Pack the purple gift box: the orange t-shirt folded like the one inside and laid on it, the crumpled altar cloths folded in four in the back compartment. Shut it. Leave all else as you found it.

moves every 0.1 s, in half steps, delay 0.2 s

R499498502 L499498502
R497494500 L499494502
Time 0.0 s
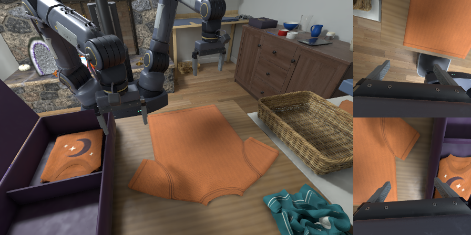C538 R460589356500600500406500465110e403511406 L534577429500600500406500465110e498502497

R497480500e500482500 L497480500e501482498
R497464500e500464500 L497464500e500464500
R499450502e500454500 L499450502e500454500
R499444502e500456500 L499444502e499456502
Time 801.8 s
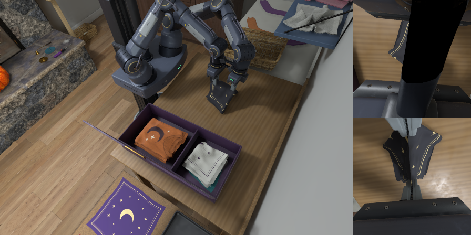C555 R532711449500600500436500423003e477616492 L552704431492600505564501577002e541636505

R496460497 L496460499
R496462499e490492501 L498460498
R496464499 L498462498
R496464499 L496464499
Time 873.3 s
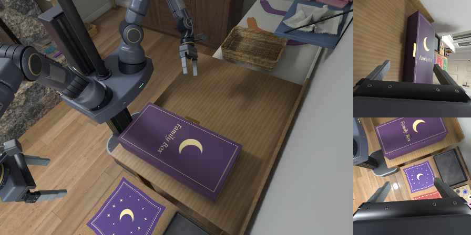C555 R403633297532591528566500425110e385583359 L500679434504563422461429441110e467585524

hold
hold
hold
hold
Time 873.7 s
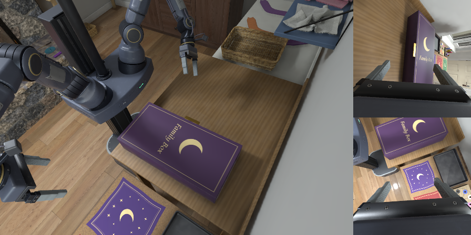C555 R403633297532591528566500425110e385583359 L500679434504563422461429441110e467585524

hold
hold
hold
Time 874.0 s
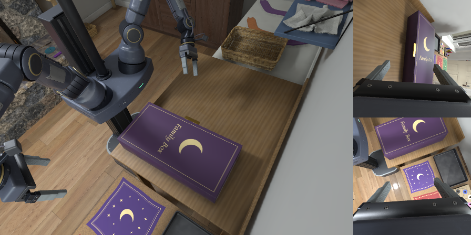C555 R403633297532591528566500425110e385583359 L500679434504563422461429441110e467585524

hold
hold
hold
hold
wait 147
done
